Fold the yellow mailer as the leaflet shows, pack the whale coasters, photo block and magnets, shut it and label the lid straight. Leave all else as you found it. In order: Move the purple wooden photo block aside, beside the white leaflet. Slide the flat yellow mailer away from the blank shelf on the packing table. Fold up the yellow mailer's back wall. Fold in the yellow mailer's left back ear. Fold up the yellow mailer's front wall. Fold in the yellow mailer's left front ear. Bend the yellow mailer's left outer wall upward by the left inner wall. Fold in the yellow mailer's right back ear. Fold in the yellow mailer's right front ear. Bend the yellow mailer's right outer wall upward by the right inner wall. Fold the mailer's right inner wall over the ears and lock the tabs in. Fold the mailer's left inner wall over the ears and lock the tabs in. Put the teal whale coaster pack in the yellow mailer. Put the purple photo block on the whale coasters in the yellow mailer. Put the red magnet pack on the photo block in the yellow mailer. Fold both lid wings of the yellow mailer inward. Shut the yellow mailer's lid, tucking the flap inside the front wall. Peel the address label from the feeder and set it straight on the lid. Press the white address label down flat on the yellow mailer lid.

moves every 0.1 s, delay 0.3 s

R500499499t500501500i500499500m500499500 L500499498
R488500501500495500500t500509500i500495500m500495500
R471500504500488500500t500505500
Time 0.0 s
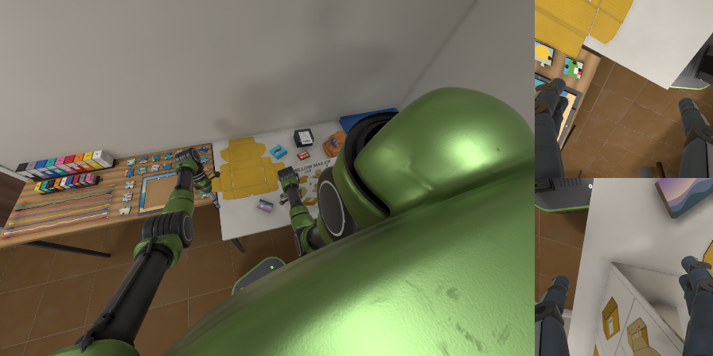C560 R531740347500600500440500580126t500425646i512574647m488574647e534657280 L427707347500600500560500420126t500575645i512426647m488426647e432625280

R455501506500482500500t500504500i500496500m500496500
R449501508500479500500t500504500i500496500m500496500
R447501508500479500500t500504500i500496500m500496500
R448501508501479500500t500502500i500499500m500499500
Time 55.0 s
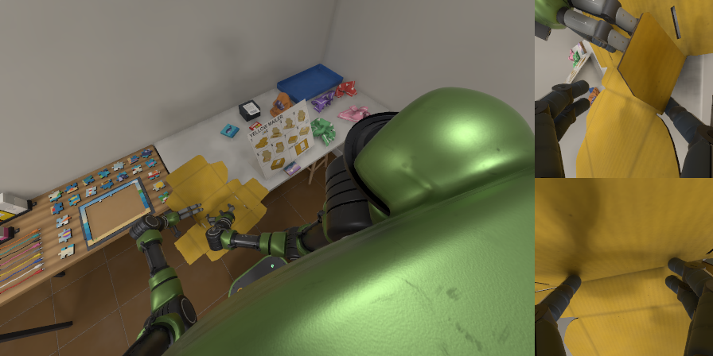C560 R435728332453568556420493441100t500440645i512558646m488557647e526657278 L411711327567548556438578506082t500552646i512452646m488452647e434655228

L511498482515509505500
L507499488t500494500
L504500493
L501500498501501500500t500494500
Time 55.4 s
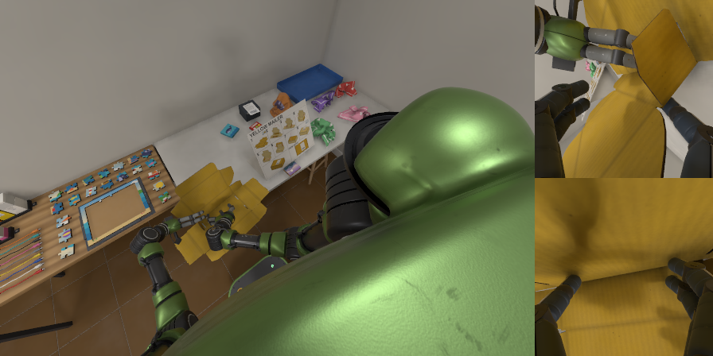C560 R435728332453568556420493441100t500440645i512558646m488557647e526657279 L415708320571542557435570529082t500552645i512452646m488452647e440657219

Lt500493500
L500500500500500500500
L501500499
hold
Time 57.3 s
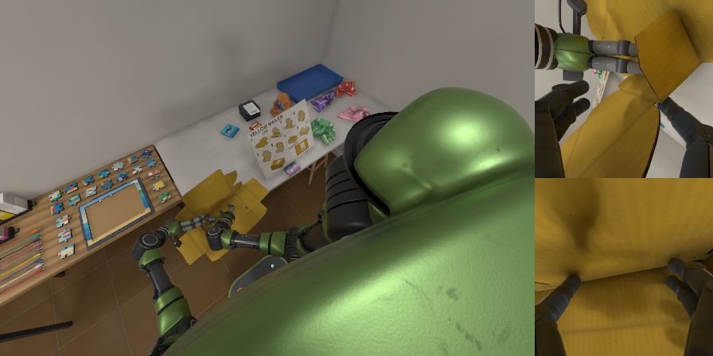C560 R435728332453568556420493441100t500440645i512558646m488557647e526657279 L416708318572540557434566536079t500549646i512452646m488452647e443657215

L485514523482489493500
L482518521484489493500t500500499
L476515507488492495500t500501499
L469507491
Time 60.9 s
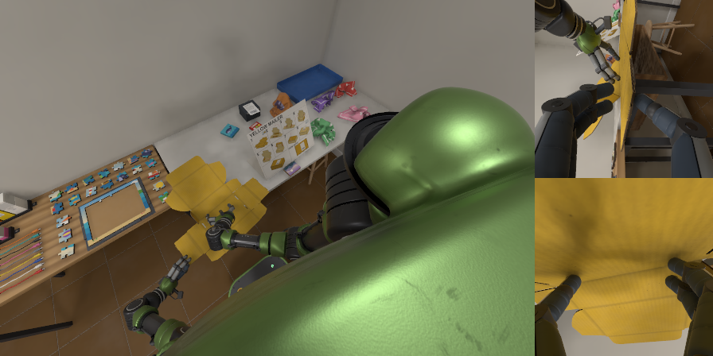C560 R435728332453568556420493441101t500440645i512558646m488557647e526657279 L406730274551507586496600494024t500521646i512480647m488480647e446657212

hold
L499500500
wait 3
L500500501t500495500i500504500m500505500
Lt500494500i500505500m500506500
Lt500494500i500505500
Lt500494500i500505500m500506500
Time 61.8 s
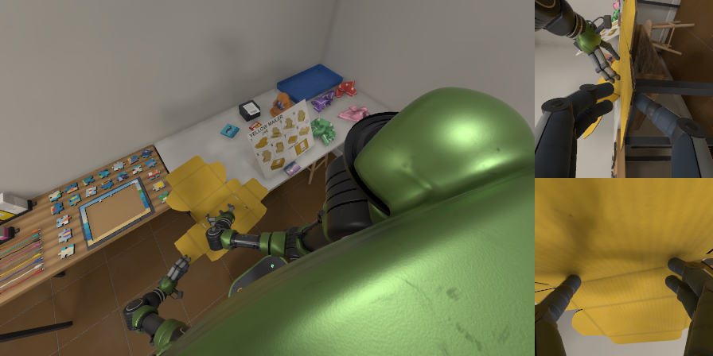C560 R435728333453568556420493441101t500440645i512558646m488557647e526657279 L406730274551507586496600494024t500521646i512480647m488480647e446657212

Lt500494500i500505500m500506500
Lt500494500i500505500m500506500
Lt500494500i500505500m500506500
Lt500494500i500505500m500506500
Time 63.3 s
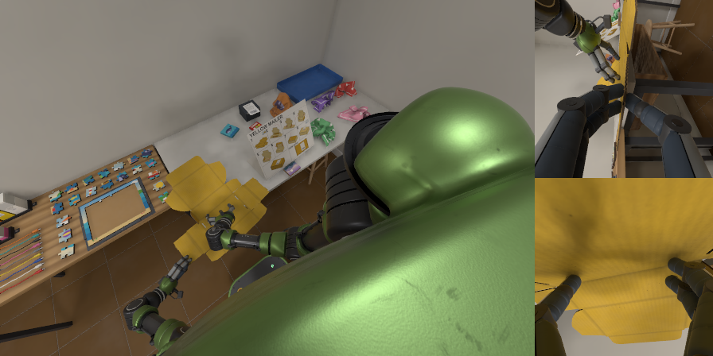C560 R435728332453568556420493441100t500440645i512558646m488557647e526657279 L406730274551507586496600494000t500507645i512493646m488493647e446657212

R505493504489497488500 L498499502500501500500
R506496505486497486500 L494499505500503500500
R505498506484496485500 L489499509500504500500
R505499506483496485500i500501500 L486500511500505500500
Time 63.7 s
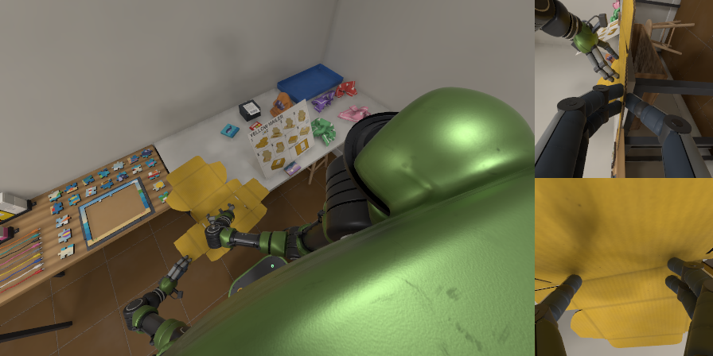C560 R436726332457573552420495440100t500441645i512558647m488557647e527657278 L406730274551507586496600494000t500507645i512493646m488493647e446657211

R505499507483496485500 L484500512500506500500
R506500506484497485500 L484500513500506501500
R504499506484499485500 L485499513500506501500
R503499507483500485500 L487499512500506500500
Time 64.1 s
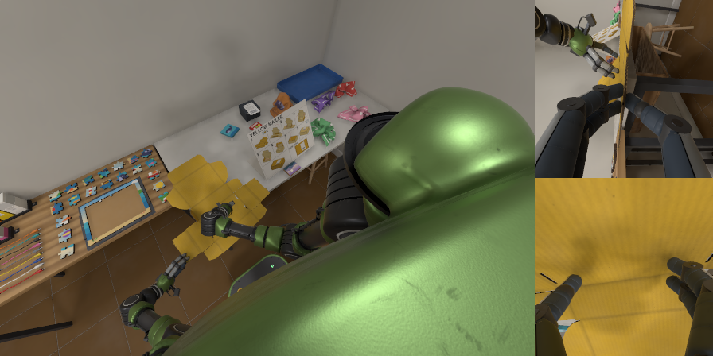C560 R438726334469588535423498437100t500441645i512558647m488558646e522656281 L402730277554507584496600495000t500507645i512493646m488493647e440657213

R502499508482502486500 L489499510500505500500
R502499508482503486500 L492500508500504500500
R502499508483503486500 L495500505
R502499508483503486500 L499499502
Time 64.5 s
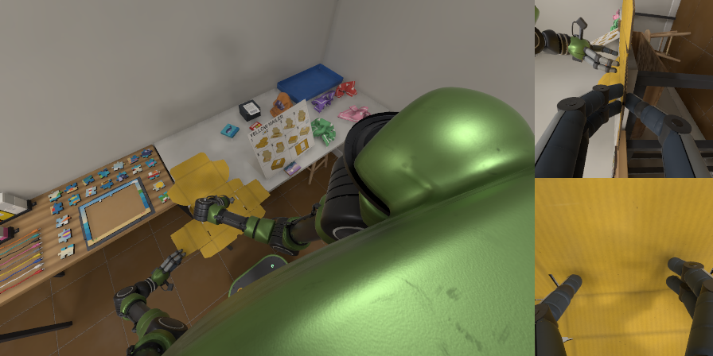C560 R440726336486598515424499435100t500441645i512558647m488558646e513654286 L397730281561506579496600495000t500507645i512493646m488493647e429656217

R502500508483503486500
R502499508483503487500
R502499505488502491500
hold
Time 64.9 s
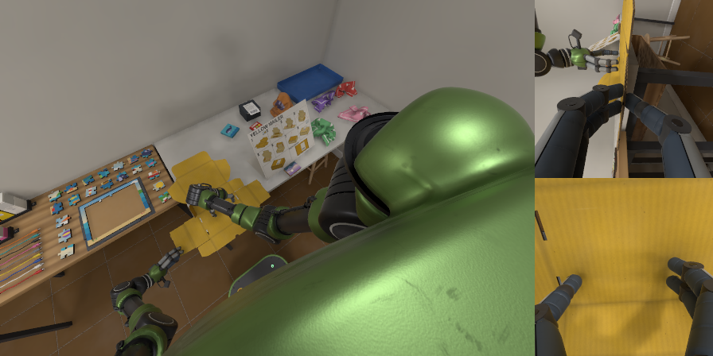C560 R441726338504600493421499438100t500441645i512558647m488558646e500649294 L395730283563506577496600495000t500507645i512493646m488493647e424654219

hold
hold
Lt500478488m500521489
hold
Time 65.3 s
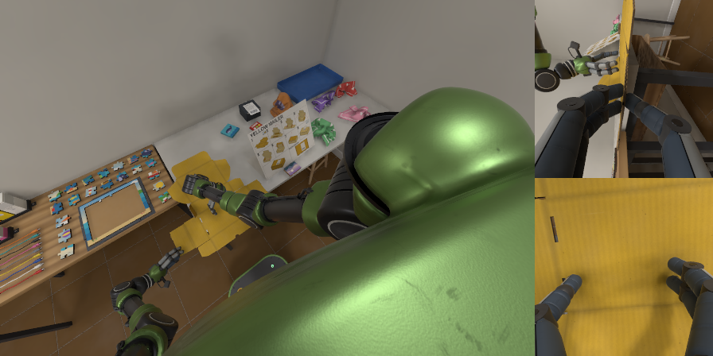C560 R441726340516596477420499441100t500441645i512558647m488558646e489641302 L395730283563506577496600495000t500507645i512493646m488493647e424654219

hold
hold
hold
hold
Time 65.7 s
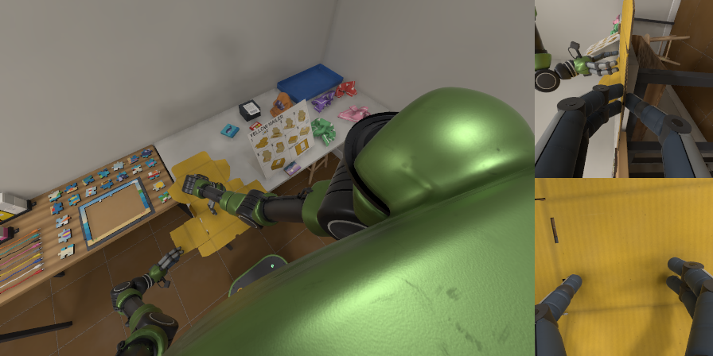C560 R441726340516596477420499441100t500441645i512558647m488558646e489641303 L395730283563506577496600495000t500507645i512493646m488493647e424654219

R502503500 Lt500488494i500508496m500511495
R502507500 Lt500499500i500501500m500501500
R502510500 Lt500502500i500499500m500499500
R501510499 L500499498t500503500i500497500m500497500
R502510499m500500501 L493499489t500503499i500496499m500496499
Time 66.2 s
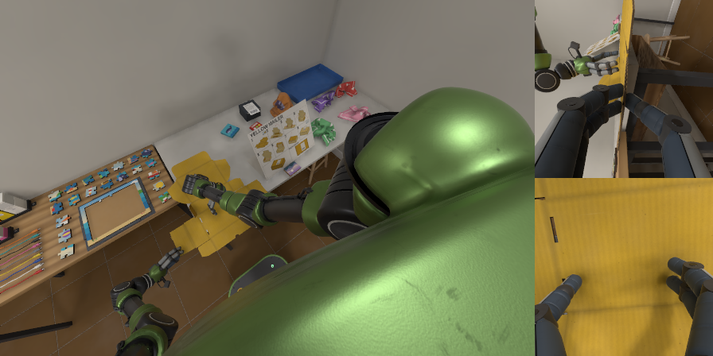C560 R441726340516596478420499441100t500441645i512558647m488558646e489641303 L395730283563506577496600495000t500507645i512493646m488493647e424654219

L486497479t500507499i500492500m500491499
L485488469498497501500t500515500i500484501m500485500
Rm500501502 L494478466496493502500t500522500i500478501m500480500
L510467477494490502500i500483500m500483500
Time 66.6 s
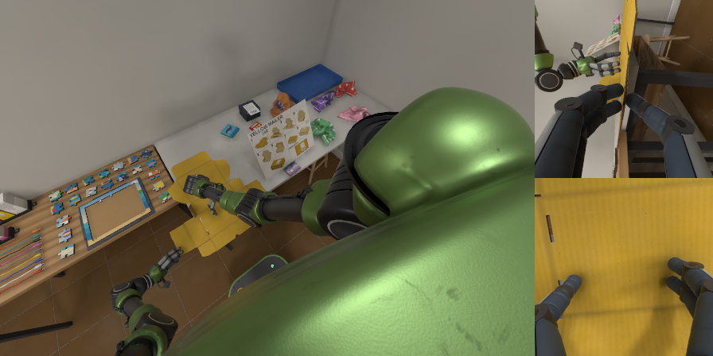C560 R440728341514596477420498440100t500441645i512558647m488558645e487640304 L394730282564506577496600496003t500511646i512490646m488490647e422654220

L524459495494488502500
L531460518494489502500
Rm500502502 L533467535495491502500i500498500
Rt500501501 L536476544496492501500
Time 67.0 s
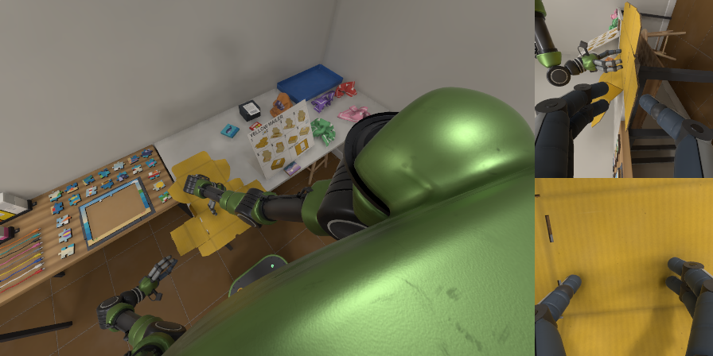C560 R441728341514596477420497440100t500440645i512558647m488557646e488640305 L391724272558511581494599491041t500530646i512471647m488472647e433657215

L539484546497492501500
Rm500502502 L543490544497491501500
L547495542496490501500
L551498537495490501500
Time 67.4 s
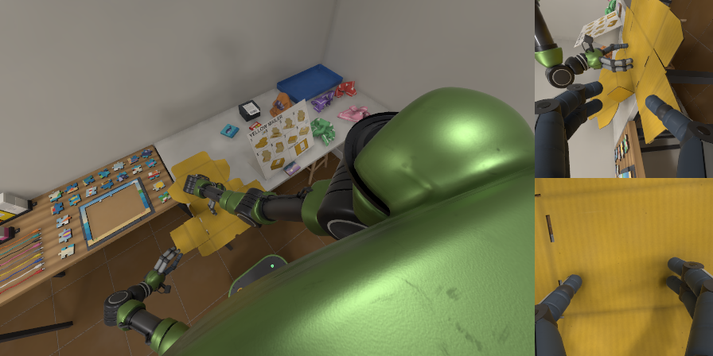C560 R440728341514596477420497440100t500441645i512558647m488558646e487640305 L401712281547519586493598483050t500534645i512467647m488467647e453657209

L554500530495490502500
L556500513496490502500
L557501495496490502500
L552506476496491501500
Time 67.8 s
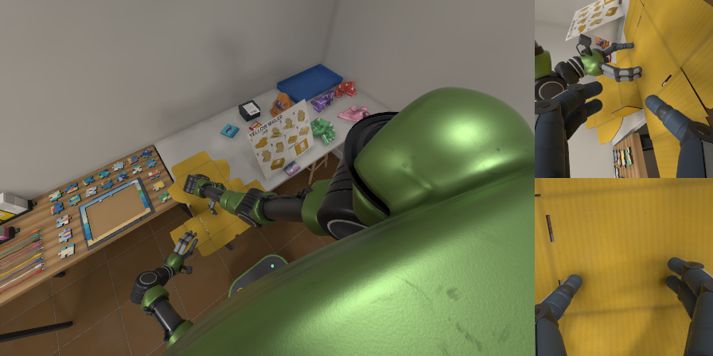C560 R440728341513596477420497441100t500441646i512558647m488557647e487640305 L417709296537525590493597476050t500534645i512467647m488467647e462655199

L545513465496492501500
Rm500503500 L534524461496492501500
L525533465496492502500
L520538484495491502500
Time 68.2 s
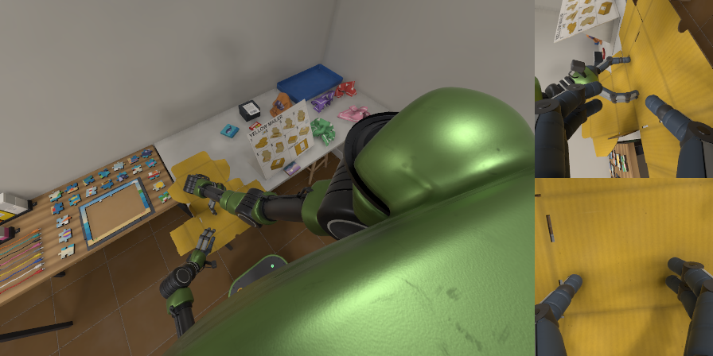C560 R440728341513596477420497441100t500441646i512558647m488557647e487640305 L437710297525531592494595470050t500534645i512467647m488467647e464650179

Rt500500499 L518536506495490502500
L516529519495491502500
L510517515497493501500
Rm500504500
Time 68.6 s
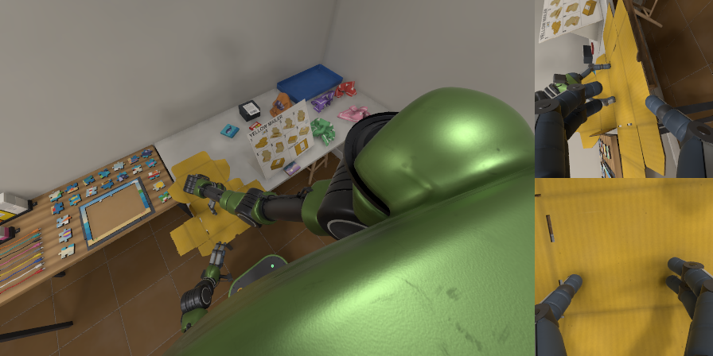C560 R440728341513596477420497440100t500441646i512558647m488558647e487640305 L447721285514536592495593464050t500534645i512467647m488467647e455644165

hold
Rt500500501
hold
hold
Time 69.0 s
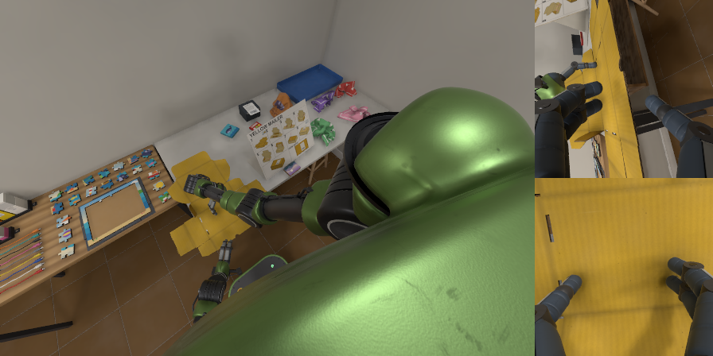C560 R440728341513596477420496440100t500441645i512558647m488558646e488640304 L452728289505540592497592460050t500534645i512467647m488467647e442648170

Rm500504501
L499501502
hold
Rt500500501
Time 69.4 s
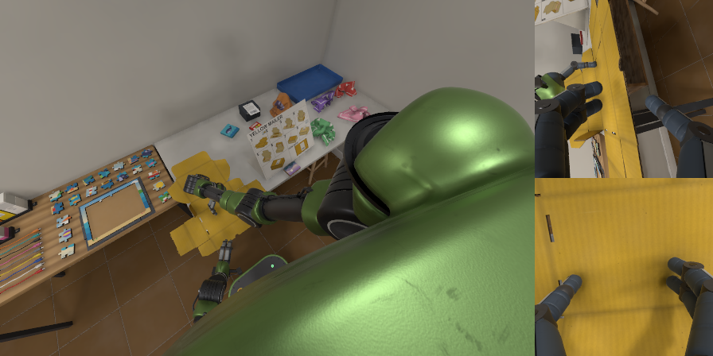C560 R440728341514596477420497440100t500441645i512558647m488558646e487640305 L452728289505540591497592460050t500534645i512467647m488467647e442648170

hold
hold
hold
L495499507
L491499512
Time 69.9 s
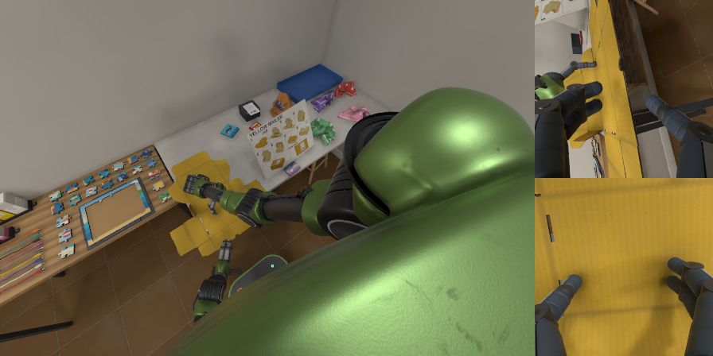C560 R440728341514596477420497440100t500441646i512558647m488558647e487640305 L451728289505540591497592460050t500534645i512467647m488467647e442648171

Rm500505501 L488498517
L488498518
Rt500500499 L488498517
L488496516
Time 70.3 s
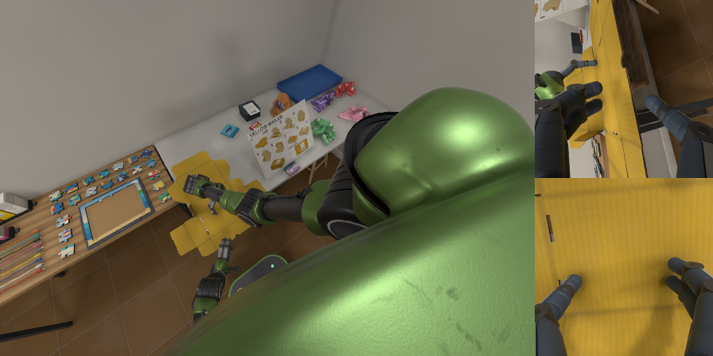C560 R440728341514596477420497440100t500441646i512558647m488557647e487640305 L450728292505540591497592460050t500534645i512467647m488467647e444648172

Rm500505500 L491486512
L494474507
L495467508
L492466512499500500500t500497500
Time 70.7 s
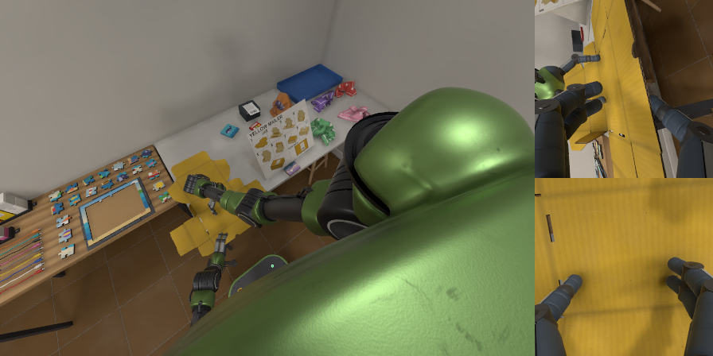C560 R440728341513596477420497440100t500441645i512558647m488558647e487640305 L445726297505540591497592460050t500534645i512467647m488467647e448650176

L487470519497500500500t500494500
Rt500499501 L486478521t500492500
Rm500505500 L490487517t500490499
Lt500489499
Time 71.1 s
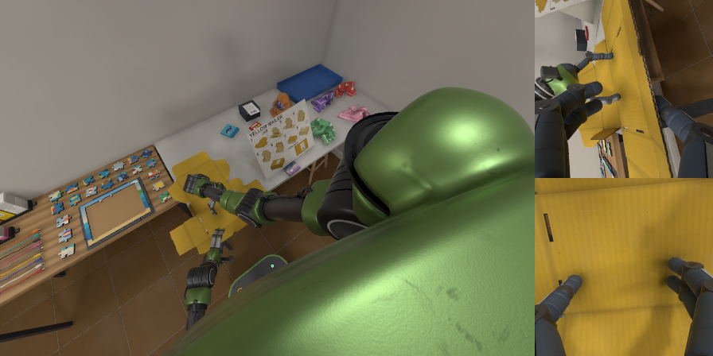C560 R440727342513596477419497441100t500441645i512558647m488558647e487640305 L443716300505541591497591459056t500540646i512467647m488467647e450650175

L498498504500500500500t500488499
L499499502t500489499
Lt500489499
R500500501500500500500 L500500501500500500500t500490498
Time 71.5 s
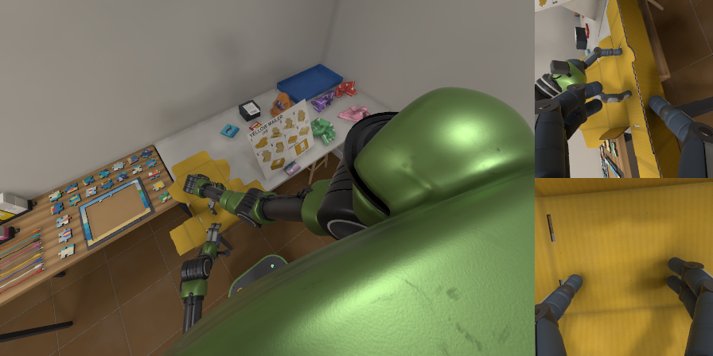C560 R440728341513596477419497441100t500442646i512558647m488558647e487640304 L441712304506543590498590457053t500538646i512467647m488467647e451651179

Rt500498500
Rm500503500
Rm500498500 Lt500497500
Rm500497500 Lt500499500
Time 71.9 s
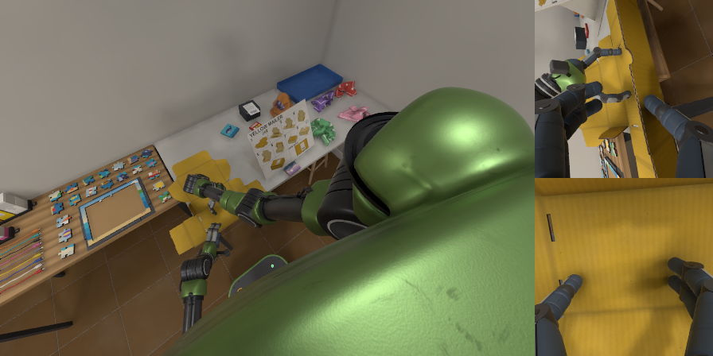C560 R440727341513597477419497441102t500441646i512558647m488561647e488640304 L441712304506544590498590456046t500531645i512467647m488467647e452651179

Rm500496500 Lt500500501
Rt500501500 L500499503t500501500
Rm500495500 L498498506500500501500t500502500
L493496514498500501500t500502500
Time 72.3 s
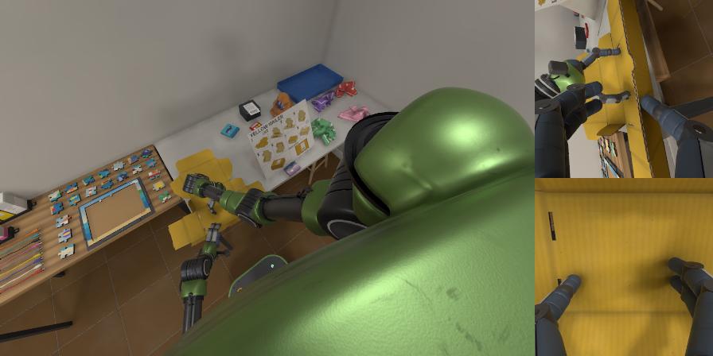C560 R440727341513597477419497441103t500440646i512558647m488562646e488640304 L441712304506544590498590456044t500529645i512467647m488467647e452651179

Rm500494501 L487497523495500501500
Rt500502500 L483501530493500501500t500501500
L482507532492500501500
Rm500497501 L484512527493500501500
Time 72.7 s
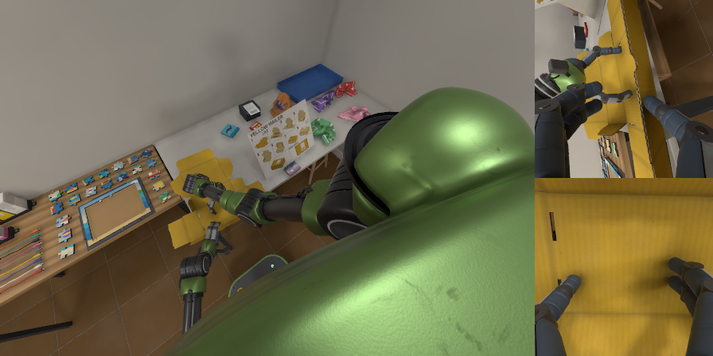C560 R440727341513597478419497441102t500440645i512558647m488560646e488640304 L439711306505545589497589455048t500533645i512467647m488467647e452652180

L488515521494500500500
L491516514495500500500
L493515511496500500500
Rm500500501 L496512507t500499501
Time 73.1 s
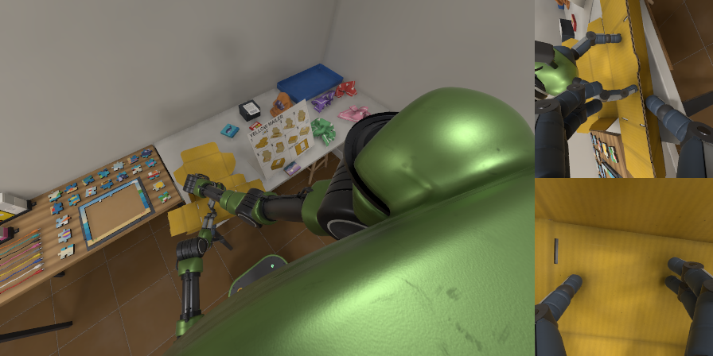C560 R440728341513596477419497441099t500441645i512558647m488556647e488640303 L433714316505553584496585447050t500534645i512467647m488467647e450656193

L498506504499500501500
R501501499t500499500
hold
Rm500501500
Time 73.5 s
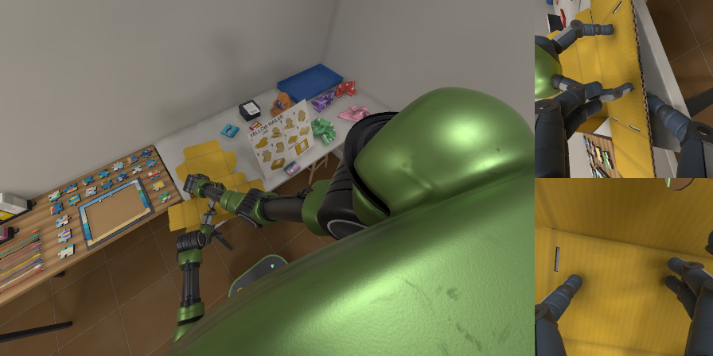C560 R440727341513596477419497441099t500441645i512558647m488556647e488640303 L431719320505557582497582443050t500535646i512467647m488467647e449657201

Lt500498499
hold
Rm500501499
Rm500502499
Lt500497500
Rt500501500
hold
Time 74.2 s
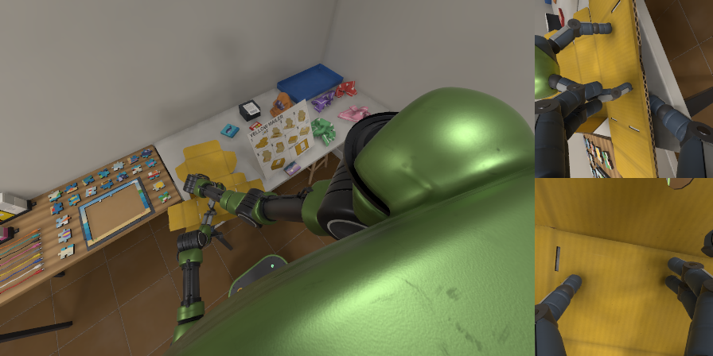C560 R440728341513596477419497441100t500441645i512558647m488557647e488640304 L430720320505557582496582443050t500535645i512467647m488467647e449657202

hold
hold
Lt500497499
hold
Rm500501501
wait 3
Lt500497500
hold
hold
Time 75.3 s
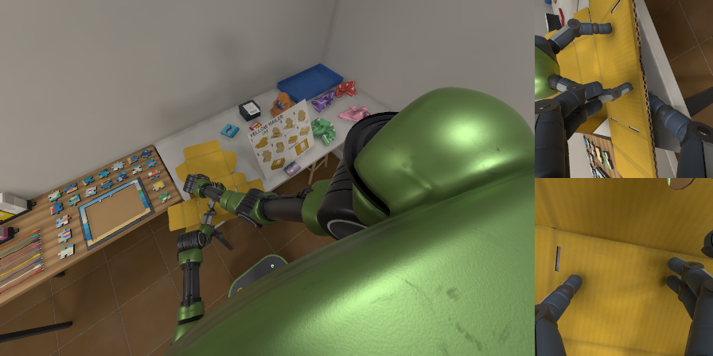C560 R440728341513596477419497441100t500441645i512558647m488558647e488640303 L430720320505557582496582443050t500534645i512467647m488467647e449657202

hold
Rm500502500
hold
Rt500500501
hold
Rm500501499
hold
L504492496501500500500
L507483490503500500500
Rt500500499 L512478483505500500500
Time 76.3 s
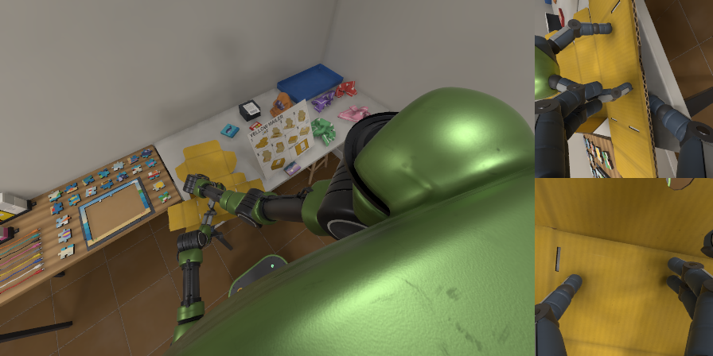C560 R440728341513596477419497441100t500441646i512558647m488559647e488640304 L430720320505557582496582443050t500534646i512467647m488467647e449657202

L515478478507500499500
L517483475508500499500
Rm500500501 L518490473508500499500
L519498472507500500500t500499500
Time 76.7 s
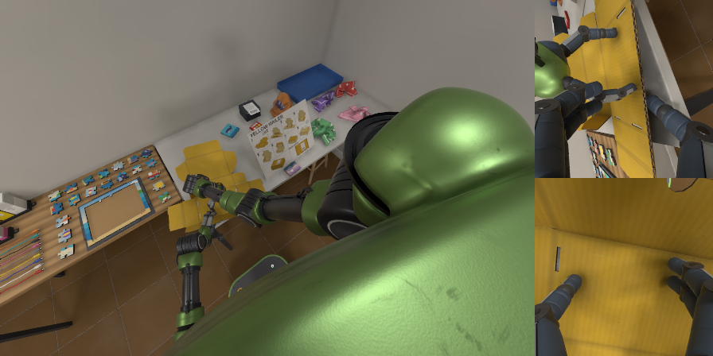C560 R440728341514596477419498441101t500441646i512558647m488559646e488640303 L432715317505555584496584445050t500534646i512467647m488467647e450656197

L519504472507501500500t500502500
Rm500499501 L514505478506501500500
hold
hold
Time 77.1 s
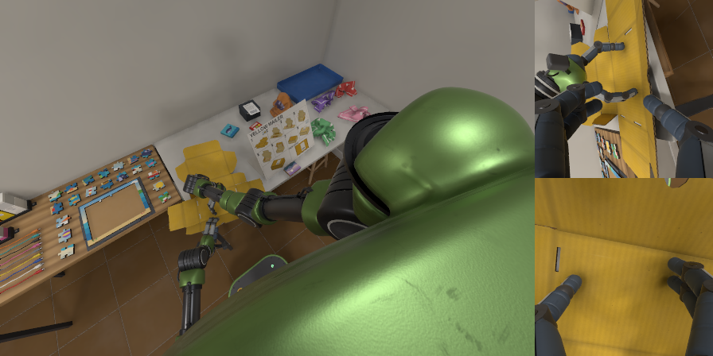C560 R440728341513596477419497441101t500441645i512558647m488559646e488640304 L438711308505547588497588453047t500532645i512467647m488467647e451653184

Rm500498500
L501500500
hold
Rt500500501
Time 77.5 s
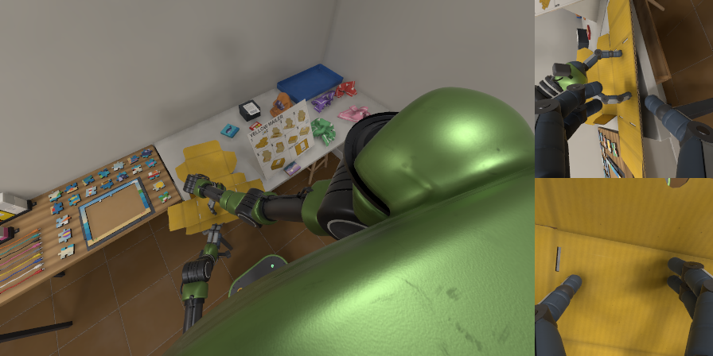C560 R440728341513596477419497441101t500441645i512558647m488559647e488640304 L442712303506542591497591458049t500534645i512467647m488467647e451651177

L501500499
Rt500501501m500498501 L502500499
Rm500498501 L503500499
hold
Rm500497500
hold
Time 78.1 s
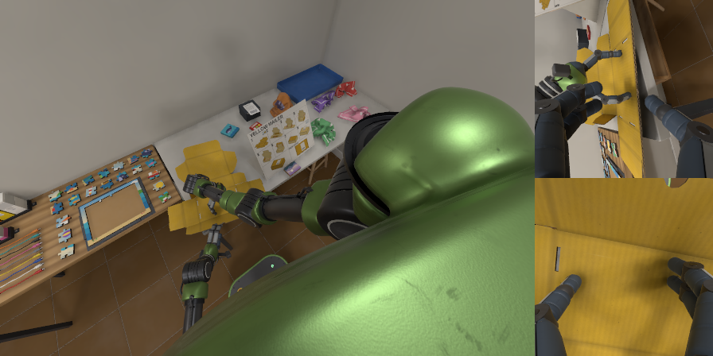C560 R440728341513596477419497441101t500440646i512558647m488559646e488640304 L442712303506542590497591458049t500534645i512467647m488467647e451651177

hold
Rt500502500 L495504502498498496500t500494500i500506500m500506500
L489508504496497492500t500488500i500512500m500512500
L484511506495496490500t500488500i500512500m500512500
L483512506495496490500t500495499i500504499m500505499
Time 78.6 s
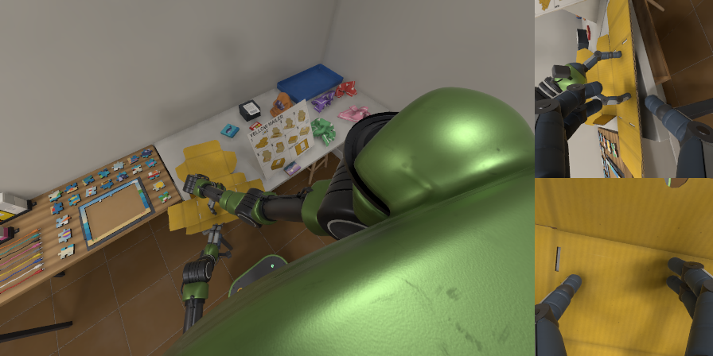C560 R440728341513596477419497441101t500440646i512558647m488558646e488640304 L442712302506542590497591458049t500534645i512467647m488467647e451651177

Rm500497501 L483513506495495490500t500498500i500502500m500503500
Rt500501500 L485512505495495490500t500495499i500504499m500505499
L490508503t500488496i500510497m500510497
L495504503498499497500t500499500i500501500m500501500
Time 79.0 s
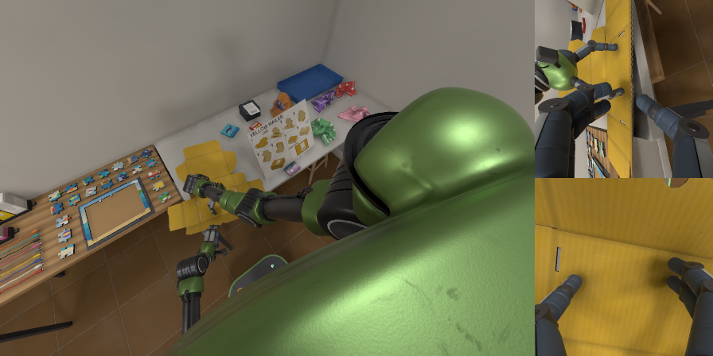C560 R440728341513596477419497441100t500441646i512558647m488558646e488640304 L437716304507546588508588453027t500523645i512478646m488478647e454653182

L500506507i500499501
L502508515t500506503
L503511520
L503511520
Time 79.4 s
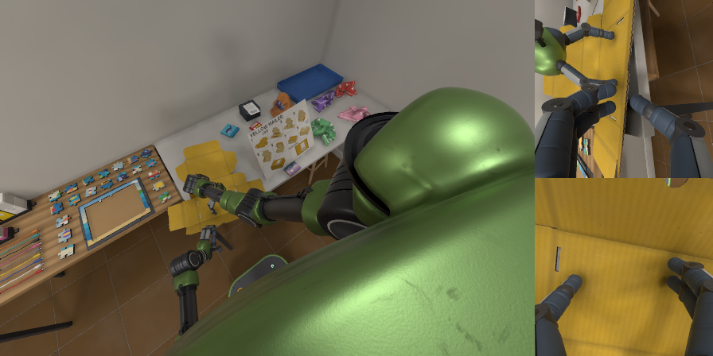C560 R440728341513596477419497441100t500441645i512558647m488558647e488640304 L433719306508549587518585450014t500515643i512483645m488484645e455654188

L502507514
L501503506
Rt500501500
hold
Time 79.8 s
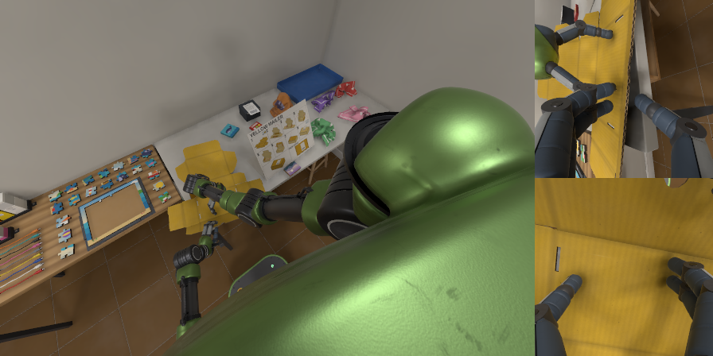C560 R440728341513596477419497441100t500441645i512558647m488558647e488640304 L434723312508550587518585450024t500521646i512480646m488480646e452656194

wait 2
Lt500495499i500504500m500504500
Lt500494499i500505500
Lt500494500m500505500
Lt500496500i500505500m500505500
Lt500496500i500505500m500505500
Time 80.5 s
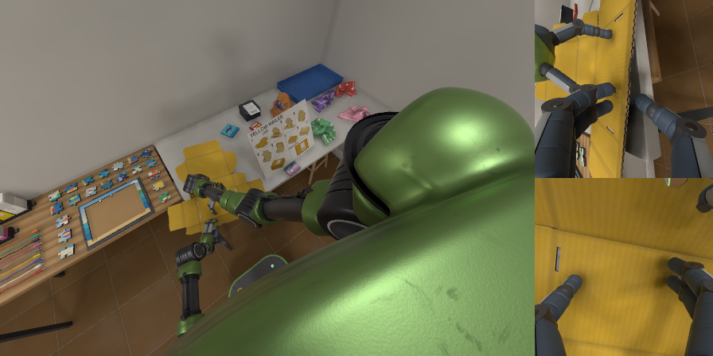C560 R440728341513596477419497441100t500441645i512558647m488558647e488640304 L434724313508550586518585450023t500521646i512481646m488481646e452656195

Lt500495500i500505500m500505500
Lt500495500i500505500m500505500
Lt500498500i500505500m500505500
Lt500501500i500505500m500505500
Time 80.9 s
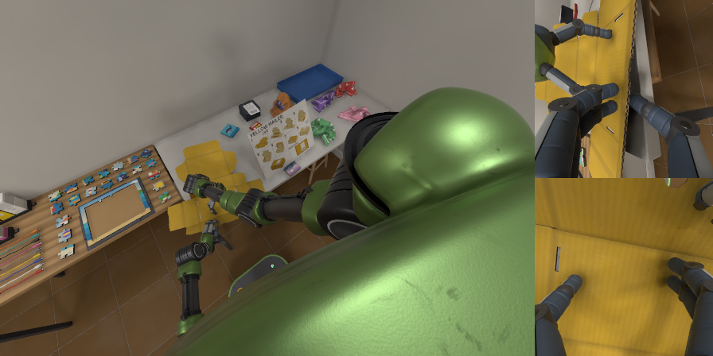C560 R440728341513596477419497441100t500441645i512558647m488558647e488640304 L434724313508550586518585450011t500514645i512486647m488487646e452656195

Li500505500m500505500
Lt500496499i500501499m500501499
Rt500500501 Lt500487494i500507496m500507496
Lt500479490i500512493m500512493
